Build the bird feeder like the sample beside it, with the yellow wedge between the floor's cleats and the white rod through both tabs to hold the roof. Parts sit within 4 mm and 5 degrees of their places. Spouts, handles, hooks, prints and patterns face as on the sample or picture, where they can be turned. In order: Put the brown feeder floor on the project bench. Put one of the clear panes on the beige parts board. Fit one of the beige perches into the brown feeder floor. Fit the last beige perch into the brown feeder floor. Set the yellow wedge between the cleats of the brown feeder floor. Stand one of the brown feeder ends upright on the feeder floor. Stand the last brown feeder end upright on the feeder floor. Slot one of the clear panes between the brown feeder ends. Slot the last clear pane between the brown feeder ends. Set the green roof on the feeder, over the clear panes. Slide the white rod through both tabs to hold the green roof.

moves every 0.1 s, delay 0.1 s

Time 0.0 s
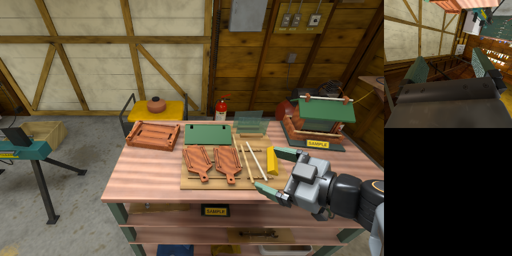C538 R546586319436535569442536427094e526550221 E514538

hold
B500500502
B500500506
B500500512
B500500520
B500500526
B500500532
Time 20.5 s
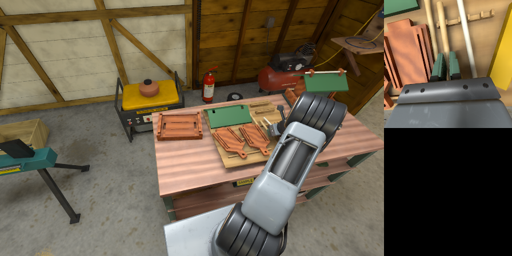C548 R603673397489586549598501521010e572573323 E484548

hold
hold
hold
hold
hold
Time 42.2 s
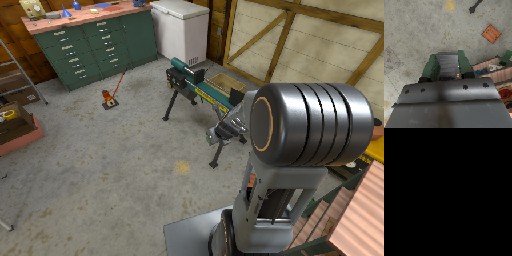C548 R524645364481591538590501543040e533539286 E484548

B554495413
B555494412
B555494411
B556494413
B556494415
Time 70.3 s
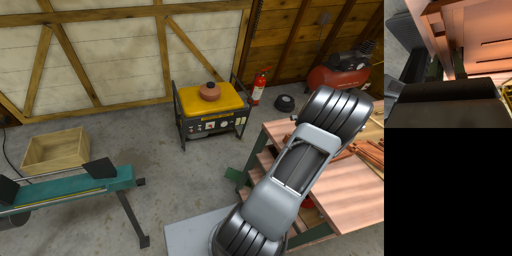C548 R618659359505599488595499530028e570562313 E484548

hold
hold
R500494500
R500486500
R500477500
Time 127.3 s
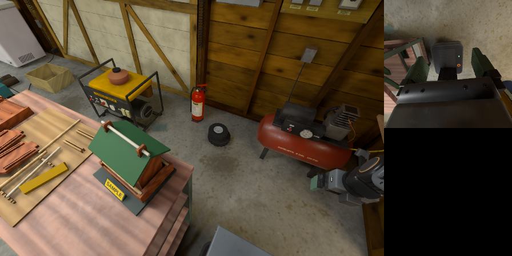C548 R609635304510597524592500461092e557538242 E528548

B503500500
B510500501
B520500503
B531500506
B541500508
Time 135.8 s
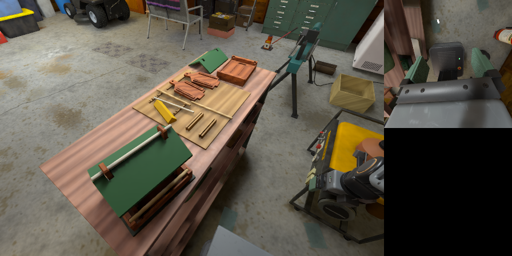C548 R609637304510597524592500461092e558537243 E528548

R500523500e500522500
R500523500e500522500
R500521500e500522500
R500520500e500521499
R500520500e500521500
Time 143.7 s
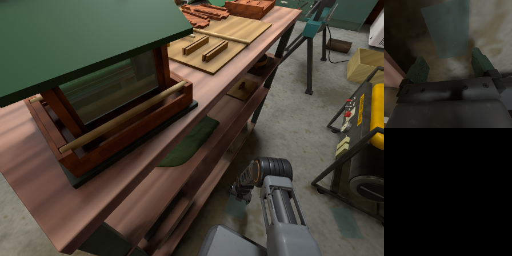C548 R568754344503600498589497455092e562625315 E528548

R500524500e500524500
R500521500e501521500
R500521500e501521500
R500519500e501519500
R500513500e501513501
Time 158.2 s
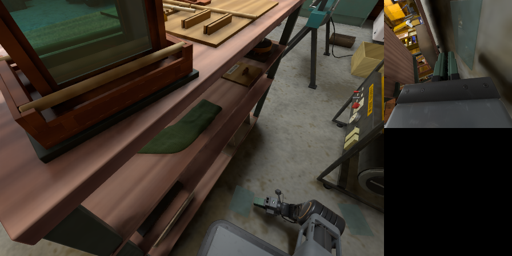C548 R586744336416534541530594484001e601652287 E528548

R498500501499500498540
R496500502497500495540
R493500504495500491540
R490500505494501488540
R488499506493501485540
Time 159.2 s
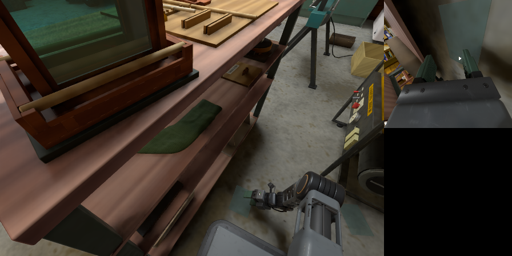C548 R577744340437571532563570466061e595630301 E528548

R492506505492500483500
R492507504492500483500
R492508503491500483500
R493509503491500483500
R494510503491500483500
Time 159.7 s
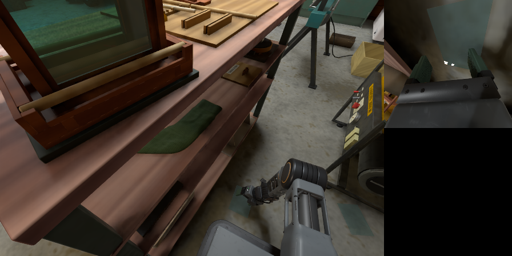C548 R573748342463591519580542457078e583623309 E528548

R495511502492500484500
R496511502493500486500
R497511502493500487500
R497510502493501487500
R497510501494501488500
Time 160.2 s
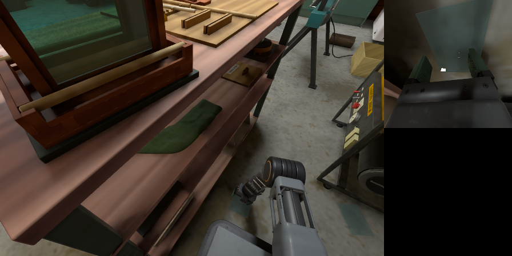C548 R570754343489599505588512454078e571624313 E528548

R498508501496500490500
R499505501497500493500
R500502500498500496500
hold
hold
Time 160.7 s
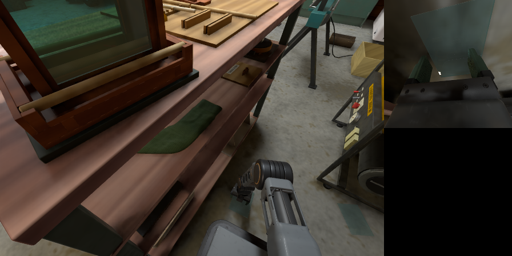C548 R570757344502600499588497453078e564628314 E528548

R500503500
R500505501
R500506500
R500505500
R501504500
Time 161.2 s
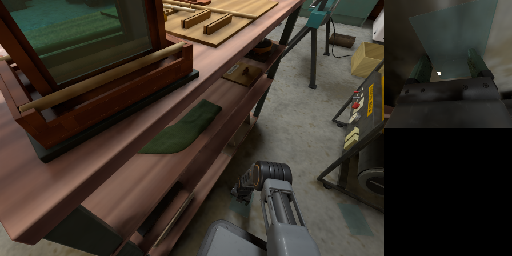C548 R570759344502600499588497453078e564630313 E528548

R501503501
R500503500
hold
hold
R496503499500502501500
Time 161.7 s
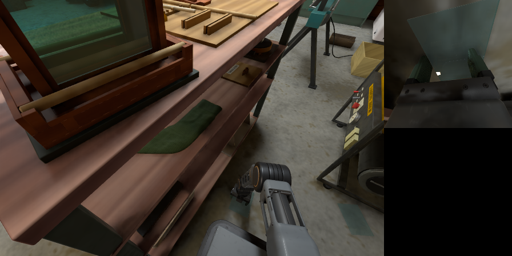C548 R570760344503600499588497453078e564632313 E528548

R492502499500504501500
R488502499500506501500
R485502499500507501500
R483502499500508501500
R481502499500509501500
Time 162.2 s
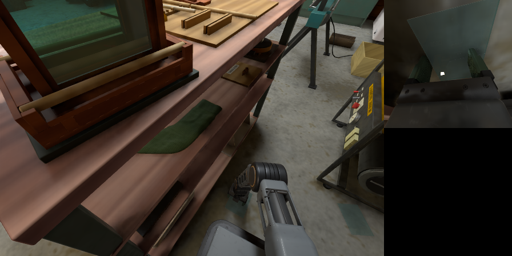C548 R565760344503600498584497445078e561632314 E528548

R481502498500509501500
R482502498500509501500
R483502498500509501500
R484502499500508501500
R487503499501506501500
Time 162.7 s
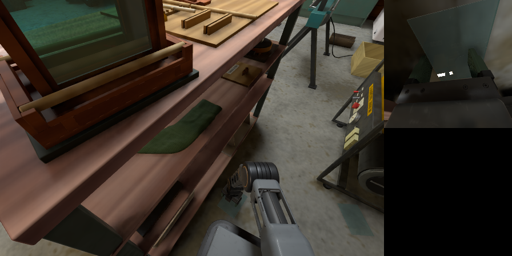C548 R556760344502600498574497433078e555631314 E528548

R489503499501505501500
hold
hold
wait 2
R499504499501500501497
R499505499501500501496
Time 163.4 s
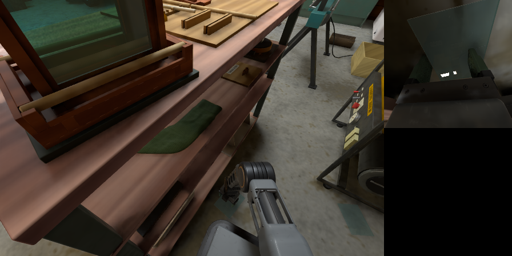C548 R553760344502600498571497429078e552631314 E528548

hold
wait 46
R500504499
hold
hold
hold
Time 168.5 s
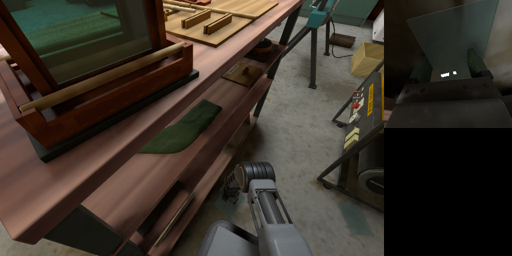C548 R553760344502600498571497429076e552631314 E528548

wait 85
R499504499502500502500
R499503500502500503500
R499502500503500504500
R498501500505500505500
R498500499506500507500
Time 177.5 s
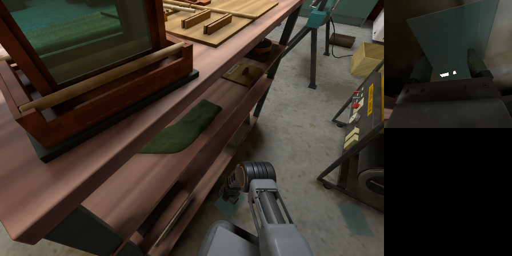C548 R553759344501600499571499429076e553631314 E528548

R499499500507500507500
R500499499507501507500
R500500499506501507500
R501500500506500506500
R500500501506500507500
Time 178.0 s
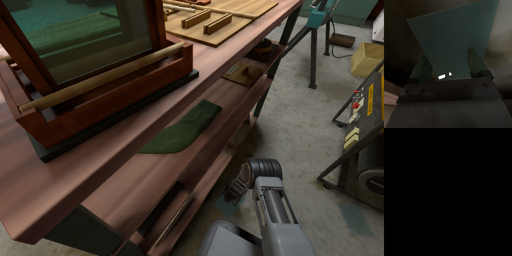C548 R553757344490599509570513430076e556627315 E528548

R501499501506500508500
R501498501507500508500
R501498501508501508500
R501499501507501507500
R501501501505500505500
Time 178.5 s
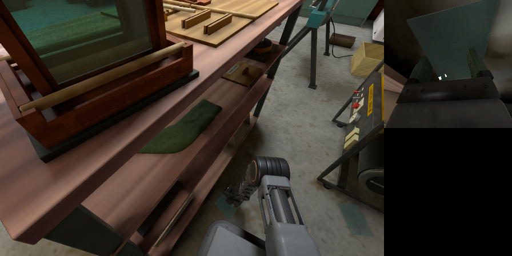C548 R553754344480596520568528432076e561624315 E528548

hold
hold
hold
hold
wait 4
R500501500504500504500
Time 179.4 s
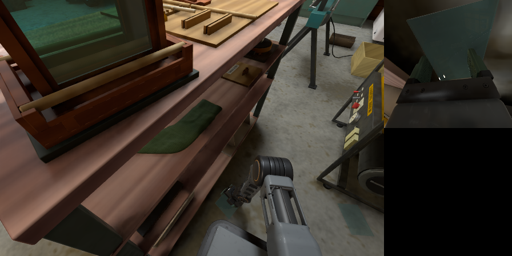C548 R553754344477595523567532433076e562624315 E528548

R501499500507500507500
R502497499509500510500
R503496499511500511500
R504495498513500512500
R504494496513500513500
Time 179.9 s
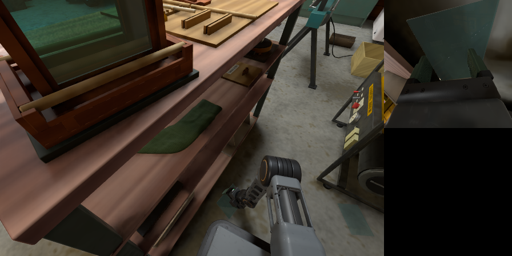C548 R554751343466588534562548438076e568624314 E528548

R505494495514500514500
R505494495514500514500
R506495494513500514500
R506496494513500513500
R506497494512500512500
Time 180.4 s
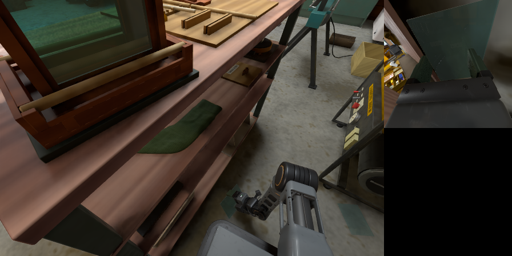C548 R557746340447567552547574452076e580628310 E528548

R506498494511500511500
R505499495509500509500
R504500496506500507500
R502501498503500504500
R501502499501500501500
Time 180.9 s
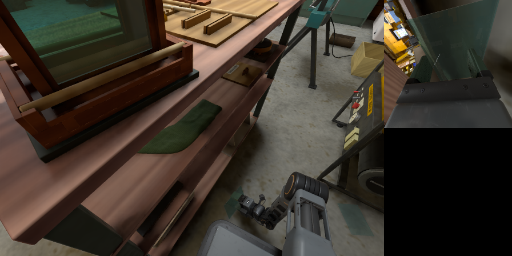C548 R560744338437549561534587465076e589635304 E528548

hold
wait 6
R501503498502500502500
R502502497504500504500
R503501496505500506500
R504501495506500507500
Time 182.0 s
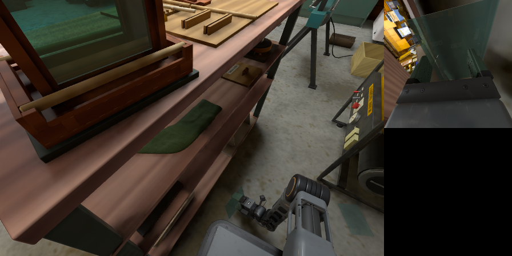C548 R560743337436545562531590468076e591637302 E528548

R505501494508500508500
R506501494508501508500
R506502493508501509500
R506502493508501509500
R506502493508500509500
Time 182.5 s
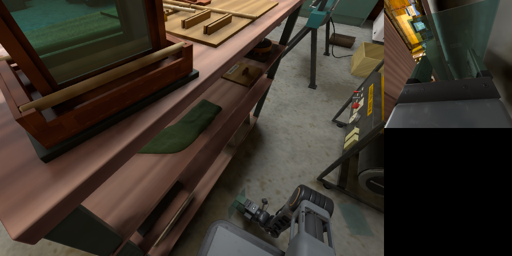C548 R563742335430525567518597482075e595646296 E528548

R506503493508500509500
R506503494507501508500
R505503494506501507500
R504504495505501506500
R503504496504500505500
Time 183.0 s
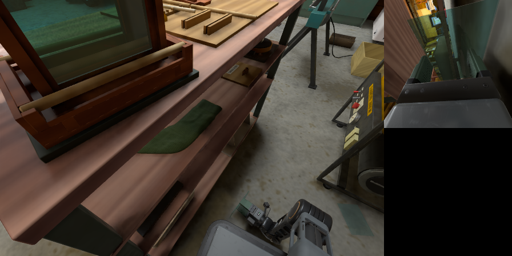C548 R566742331428503569502600498075e596657289 E528548

hold
hold
hold
R500499499499501500504
R500494499
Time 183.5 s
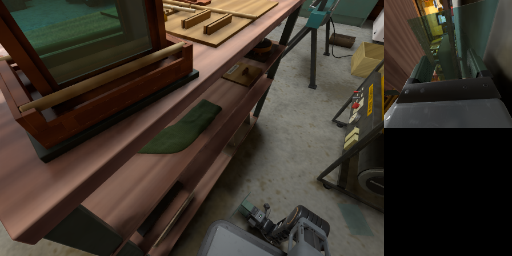C548 R567742330428496569497600503075e595661286 E528548

R501491499499500499500
R501490500498500498500
R500491500496500497500
R499491501495500495500
R498491502494500493500
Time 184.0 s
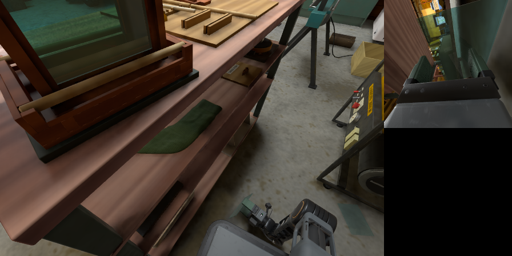C548 R567737330428501570500600498080e598654289 E528548

R498491502492500492500
R497492503491500491500
R497494503490499490500
R497496503489499489500
R497496503489500489500
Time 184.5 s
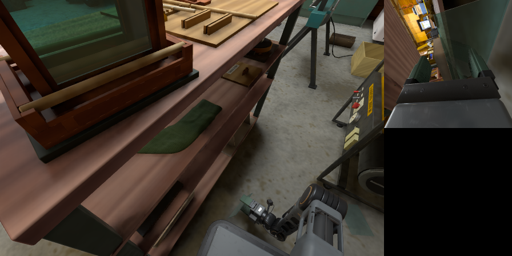C548 R566733331430524568517597483080e600639295 E528548

R496498503488500488500
R496499503487500487500
R497501504487500487500
R497502504487500487500
R496504503487500487500
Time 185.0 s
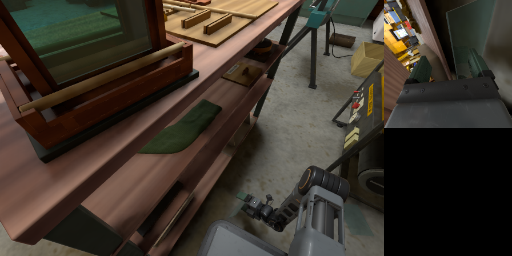C548 R564733333440553559537585462079e595623302 E528548

R497504503487500487500
R497504502487500487500
R497504502488500487500
R498505502488500487500
R498505502488500487500
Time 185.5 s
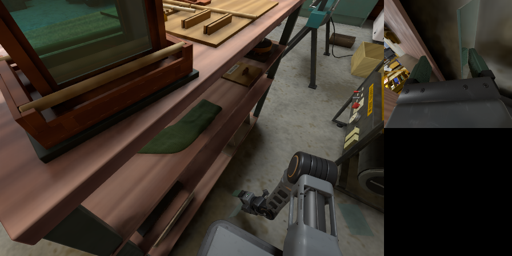C548 R562735335456578544555563445079e584613309 E528548

R498505502488500488500
R499505502489500489500
R500505501490500489500
R499504500491500490500
R499504500491500491500
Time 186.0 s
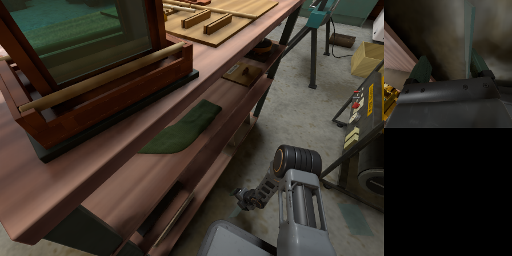C548 R562738336474593527565537434079e573608312 E528548

R500504501492500492500
R500503501493500494500
R500502500495500495500
R500501500
R500501500499499499500
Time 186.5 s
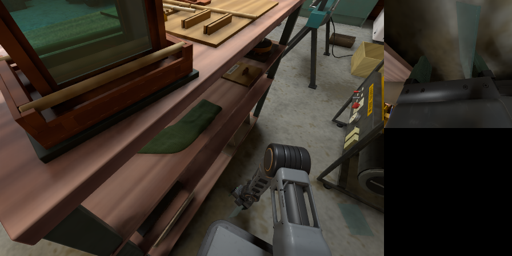C548 R561740336485598515569521430079e566608314 E528548

hold
R500500500500500500500
hold
hold
R500500500500500500487
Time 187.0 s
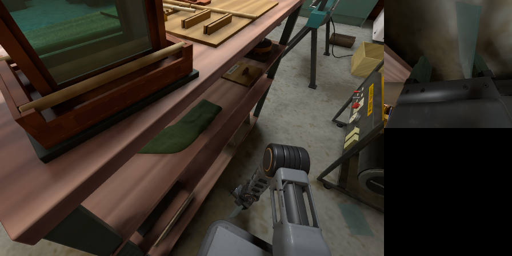C548 R561740336486598514569520431079e566608314 E528548

hold
hold
hold
R500500499500500500487
R502500498
R504501496500500500483
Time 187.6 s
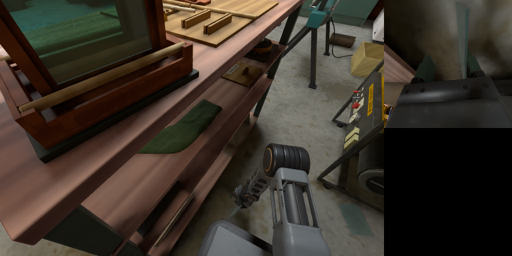C548 R561740336486598514569520431058e566608314 E528548

R505501495
R505502495500500500483
R506502495
R506502495500500500483
R505501495
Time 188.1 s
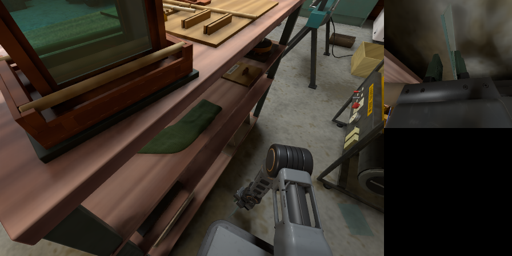C548 R564741333486598515569520431028e569609313 E528548

R505501495500500500481
R505501494
R505501494
R505502495
R505502496
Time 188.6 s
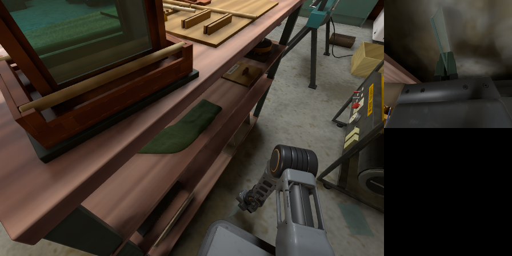C548 R567741330486598515569521431002e571609313 E528548

hold
R502502498
R501502498
hold
hold
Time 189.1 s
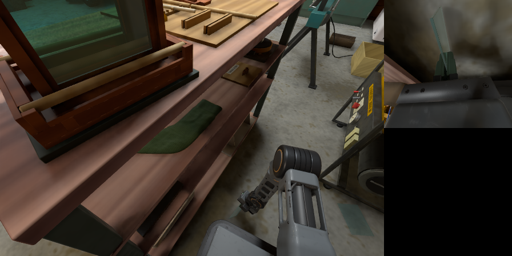C548 R568741329485598516569522431002e573609312 E528548

hold
hold
R500499500e499500501
R500496500
R500491500e500491500
R500487499e500487500
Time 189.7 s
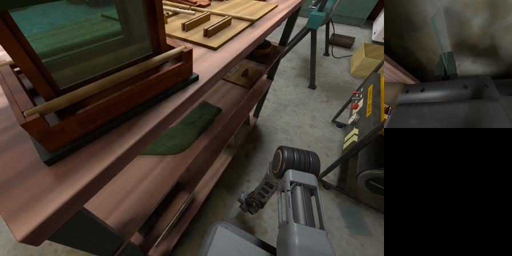C548 R568742329486598515569521431002e573610313 E528548

R500482501e500483500
R500481500e500481500
R500478500e500478500
R500474500e500475500
R500473500e500474500
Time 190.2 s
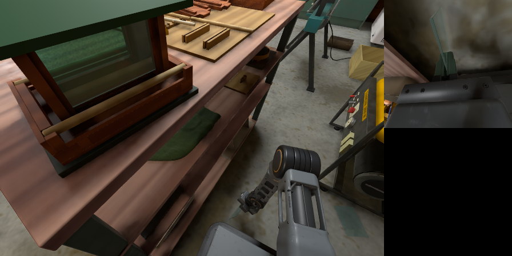C548 R568741329486598515569520431002e573609312 E528548

R500474500e500474500
R500476500e500476500
R500476500e500476500
R500477500e500477500
R500478500e500478500
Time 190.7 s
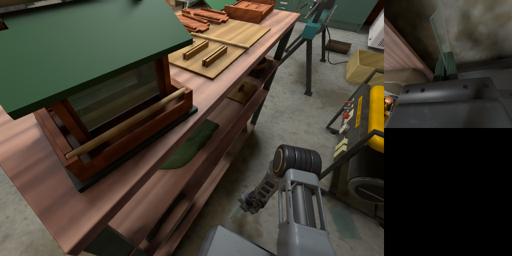C548 R568740329486598515569520431002e573608312 E528548

R500478500e500479500
R500479500e500479500
R500479500e500479500
R500479500e500479500
R500479500e500479500
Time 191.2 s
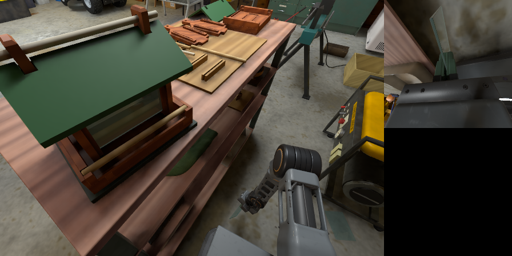C548 R568740329486598515569520431002e573608312 E528548

R500478500e500478500
R500479500e500479500
R500479500e500479500
R500480500e500480500
R500479500e500480500
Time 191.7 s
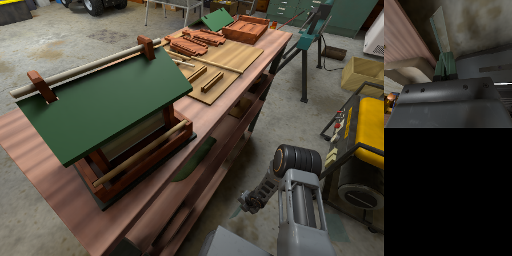C548 R568740329486598515569520431002e573608312 E528548

R500479500e500479500
R500479500e500480500
R500480500e500480500
R500480500e500480500
R500480500e500480500
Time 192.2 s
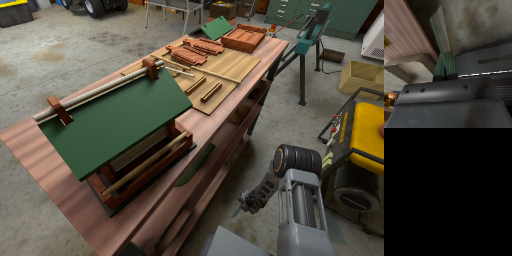C548 R568740329486598515569520431002e573608312 E528548

R500480500e500480500
R500481500e500481500
R500481500e500481500
R500481500e500481500
R500481500e500481500
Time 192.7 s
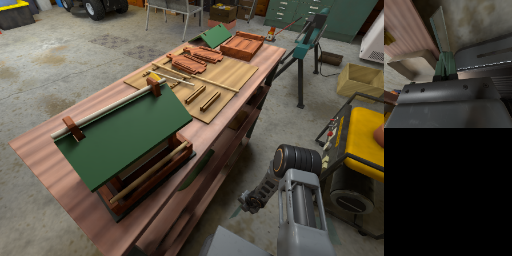C548 R568740329486598515569520431002e573608312 E528548

R500481500e500482500
R500482500e500482500
R500482500e500482500
R500482499e500482500
R500481500e500481500
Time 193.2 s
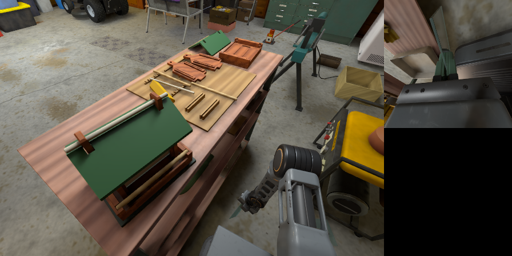C548 R568740329486598515569520431002e573608312 E528548

R500481500e500481500
R500481500e500482500
R500482500e500482500
R500482500e500482500
R500482500e500482500
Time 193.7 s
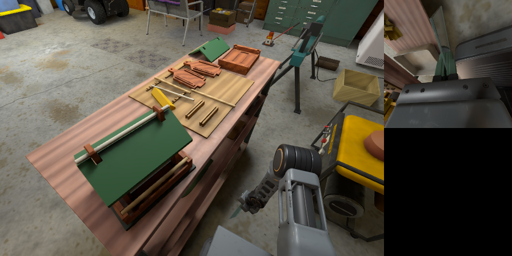C548 R568740329486598515569520431002e573608312 E528548

R500481500e500481500
R500481500e500482500
R500484500e501484500
R500487500e501487501
R500490500
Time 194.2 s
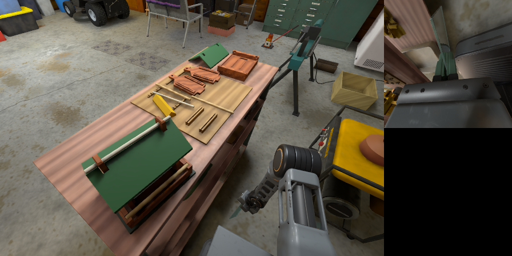C548 R568740329486598515569520431002e573608312 E528548

R500494500e500494500
R500497499e500497500
hold
hold
hold
